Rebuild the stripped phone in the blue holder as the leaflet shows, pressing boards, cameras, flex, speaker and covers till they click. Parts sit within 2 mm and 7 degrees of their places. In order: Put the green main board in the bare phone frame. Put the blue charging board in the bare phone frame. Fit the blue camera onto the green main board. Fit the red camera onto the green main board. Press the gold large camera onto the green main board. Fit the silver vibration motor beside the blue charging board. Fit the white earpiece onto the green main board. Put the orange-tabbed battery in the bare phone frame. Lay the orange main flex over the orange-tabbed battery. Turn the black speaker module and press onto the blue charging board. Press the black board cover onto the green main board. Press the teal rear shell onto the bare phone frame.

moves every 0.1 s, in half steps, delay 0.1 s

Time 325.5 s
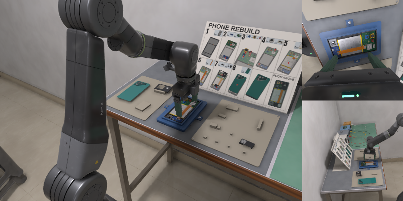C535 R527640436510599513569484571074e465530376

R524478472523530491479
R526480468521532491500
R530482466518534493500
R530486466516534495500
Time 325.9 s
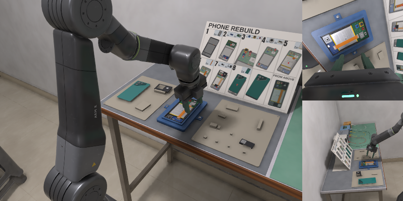C535 R533635430520595525582469549053e461527368

R532490464516534499500
R534492462514536501500
R536494460512538501500
R536496460510538503500
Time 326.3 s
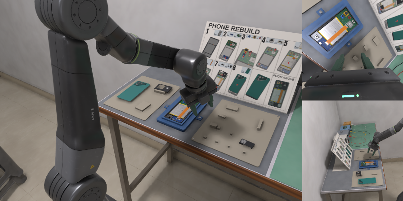C535 R540634423527592529590466526053e461527364

R536500460508536506500
R538502460506536508500
R538504460506538508500
R538504460506538508500
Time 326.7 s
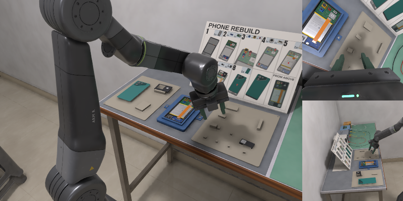C535 R549634413530592526595470494053e464527363

R536504460506538508500
R536504460506538508500
R536506460506538508500
R538508458508536506500
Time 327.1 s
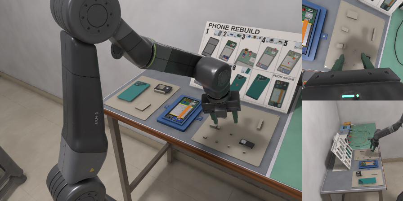C535 R557635405531592522591477466053e468528363

R536510460508536504500
R534510460510536503500
R532512464510536501500
R526510470508530500500
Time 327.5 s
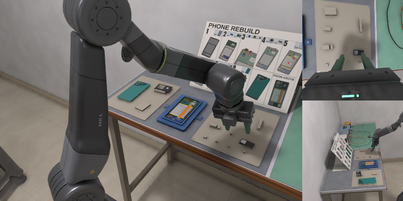C535 R564637397534592520581483444053e472529363

R517508481506520500500
R507504490504510500500
R500502496
hold
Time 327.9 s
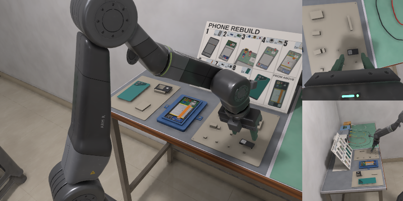C535 R567639394536591520573485434053e475530362

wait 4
R496498502
hold
hold
hold
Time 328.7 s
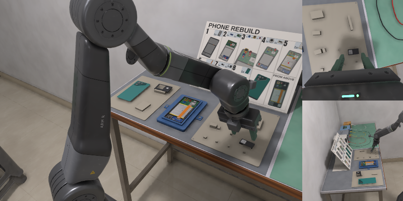C535 R567639394536591520573485434053e475529363

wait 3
R502506500496500508500
R504514500491500517500
R510518501485500525500
R510520503484500529500
